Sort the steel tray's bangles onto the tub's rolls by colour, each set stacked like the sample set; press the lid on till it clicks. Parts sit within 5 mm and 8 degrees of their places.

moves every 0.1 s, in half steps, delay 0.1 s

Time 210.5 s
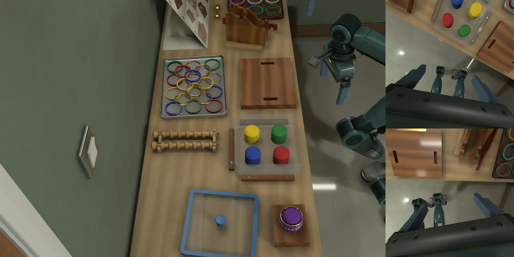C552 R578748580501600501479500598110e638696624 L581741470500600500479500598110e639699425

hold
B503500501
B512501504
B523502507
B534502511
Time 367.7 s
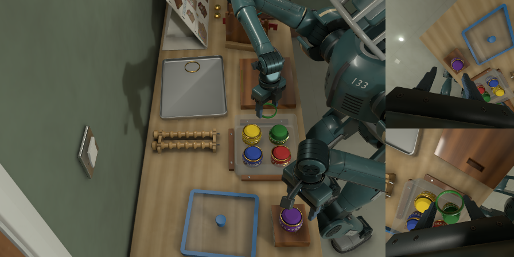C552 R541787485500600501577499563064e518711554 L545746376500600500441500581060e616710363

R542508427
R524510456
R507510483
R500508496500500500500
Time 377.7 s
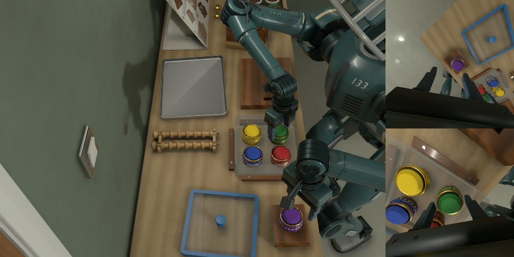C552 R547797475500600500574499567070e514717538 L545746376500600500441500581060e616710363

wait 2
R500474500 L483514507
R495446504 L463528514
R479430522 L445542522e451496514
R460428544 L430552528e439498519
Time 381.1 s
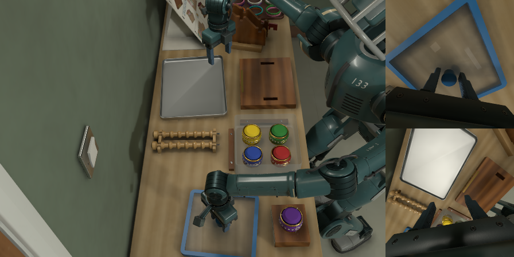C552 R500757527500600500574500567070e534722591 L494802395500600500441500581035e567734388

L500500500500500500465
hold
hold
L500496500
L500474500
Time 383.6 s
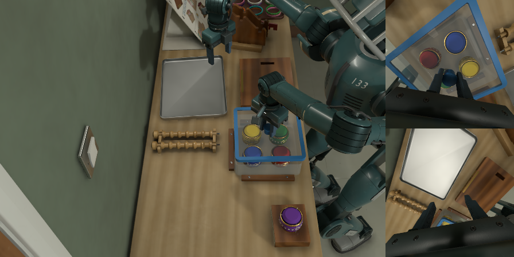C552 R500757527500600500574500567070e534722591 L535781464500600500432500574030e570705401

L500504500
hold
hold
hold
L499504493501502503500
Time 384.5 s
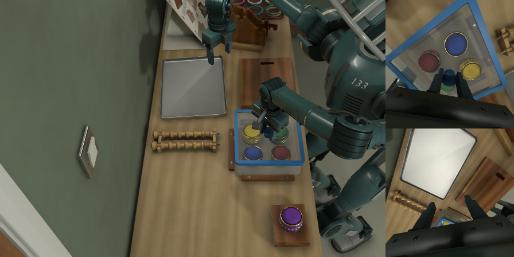C552 R500757527500600500574500567070e534722591 L535784462498600503434496575030e571707398

L496504503
L495500504
L497500505
L497502505498500499500
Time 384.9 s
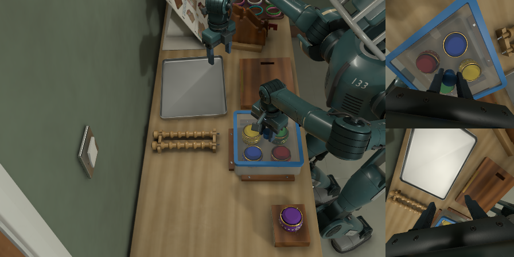C552 R500757527500600500574500567070e534722591 L534785463497600503433496575030e570707398

L497504501496500498500
L500504500496500498500
L500506500496500498500
L501508498
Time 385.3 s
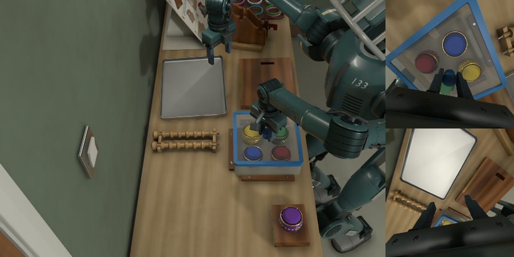C552 R500757527500600500574500567070e534722591 L534786463499600502434498575030e569708400

L501508498
hold
L501504498500500500500
hold
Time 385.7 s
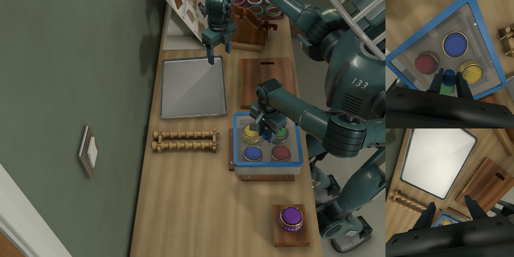C552 R500757528500600500574500567070e534722591 L534787463500600500433500575030e569708401

hold
L500510500
L500516500
L500520500
L500524500
hold
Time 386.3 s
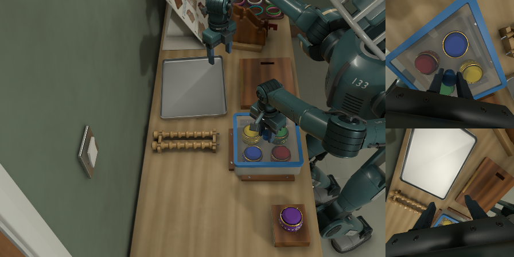C552 R500757528500600500574500567070e534722591 L534788463500600500433500575030e568709401

hold
L501514498
L501504498
L501498498
L501492498e504490502
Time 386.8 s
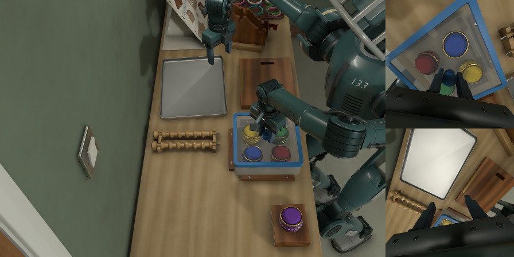C552 R500757528500600500574500567070e534723591 L534788463500600500433500575030e568709401

L500490500
hold
hold
hold
L500498500
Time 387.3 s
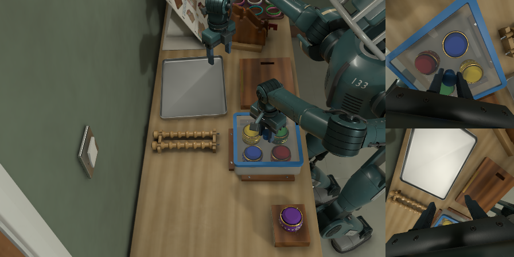C552 R500757527500600500574500567070e534722591 L534787463500600500434500575030e569708401

L500504500500500500520
hold
hold
L501502498
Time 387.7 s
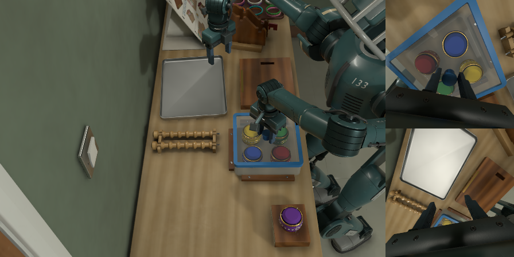C552 R500757527500600500574500567070e534722591 L534787463500600500434500575044e569708401

hold
hold
L500498500500500500520
L500478500
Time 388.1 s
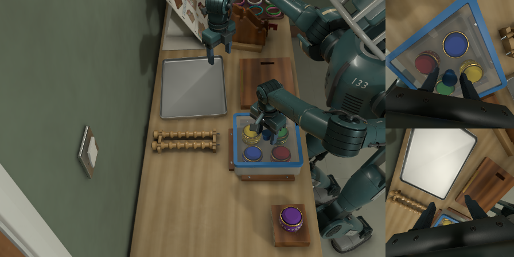C552 R500757527500600500574500567070e534722591 L534787463500600500434500575055e569708401

L500452500
L500426500
L499412502
L499422502e520468504
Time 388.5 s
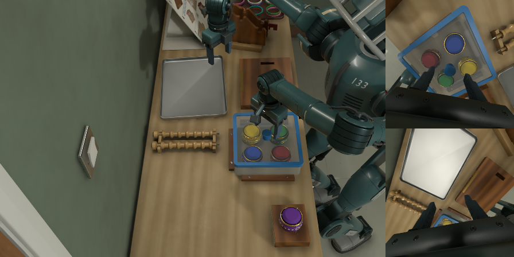C552 R500757527500600500574500567070e534722591 L534775463500600500433499575070e571704400

L500448500
L500474500
L500492500
hold
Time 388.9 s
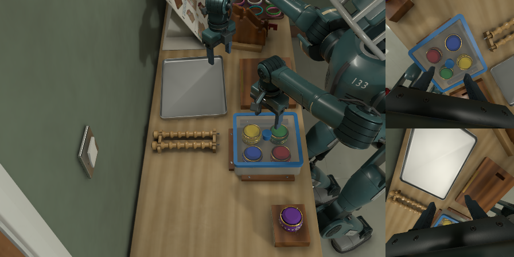C552 R500757527500600500574500567070e534722591 L534765463500600500434500575070e575699400

hold
hold
hold
hold
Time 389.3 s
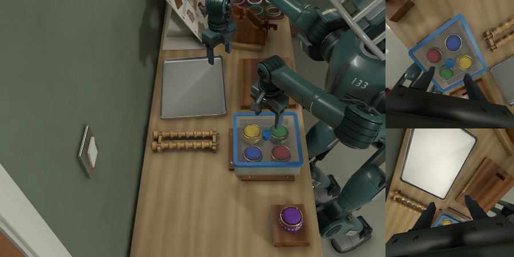C552 R500757527500600500574500567070e534722591 L534765463500600500434500575070e575699400

hold
hold
hold
hold
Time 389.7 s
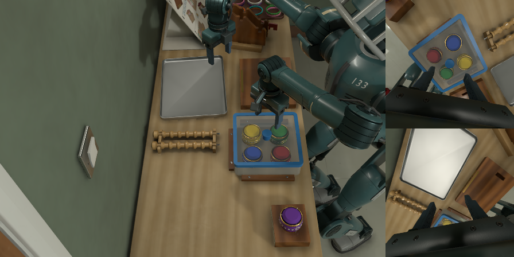C552 R500757527500600500574500567070e534722591 L534765463500600500434500575070e575699400

done
